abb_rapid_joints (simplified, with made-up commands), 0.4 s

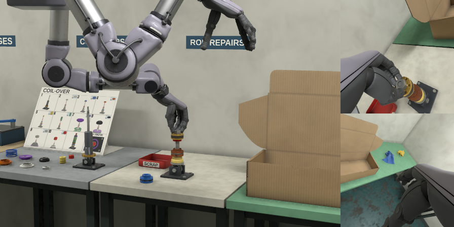R joints 23 16 126 -163 111 -170, 479 -199 1262, 0 0 -100, 100 0 0, 96, tips 15 -12 123, 26 105 124, 5 106 125, -16 106 122, -40 102 103. L joints -11 4 100 -15 -57 34, 413 335 954, -1 -1 -100, -89 -46 1, 15, tips 14 -33 124, 22 -65 125, 5 -60 125, -12 -59 122, -31 -59 110. Torso joints 768. Base. Camera 182 -1601 1286, 11 98 -14, 99 -11 0
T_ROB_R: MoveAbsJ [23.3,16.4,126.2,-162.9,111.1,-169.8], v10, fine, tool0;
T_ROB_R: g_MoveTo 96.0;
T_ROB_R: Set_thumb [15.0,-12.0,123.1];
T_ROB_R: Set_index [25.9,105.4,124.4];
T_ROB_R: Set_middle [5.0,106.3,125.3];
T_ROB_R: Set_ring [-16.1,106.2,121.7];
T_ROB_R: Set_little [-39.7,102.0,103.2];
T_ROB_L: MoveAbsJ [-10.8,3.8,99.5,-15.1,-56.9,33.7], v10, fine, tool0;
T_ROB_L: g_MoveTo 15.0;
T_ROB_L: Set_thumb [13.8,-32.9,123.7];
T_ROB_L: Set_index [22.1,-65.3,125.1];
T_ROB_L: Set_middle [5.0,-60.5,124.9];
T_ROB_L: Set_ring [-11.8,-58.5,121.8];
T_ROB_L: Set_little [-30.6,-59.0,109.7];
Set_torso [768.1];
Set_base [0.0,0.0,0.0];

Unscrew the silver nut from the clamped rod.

T_ROB_R: MoveAbsJ [23.4,16.3,126.1,-163.0,111.1,-169.8], v10, fine, tool0;
T_ROB_L: MoveAbsJ [-0.4,-5.3,85.6,-42.0,-78.7,83.0], v300, fine, tool0;
T_ROB_L: g_MoveTo 0.6;
T_ROB_L: Set_thumb [18.7,-52.0,116.7];
T_ROB_L: Set_index [21.2,-52.0,121.2];
T_ROB_L: Set_middle [5.0,-56.5,122.9];
T_ROB_L: Set_ring [-12.0,-58.4,121.9];
T_ROB_L: Set_little [-31.1,-59.7,109.7];
Set_base [0.0,0.2,0.0];
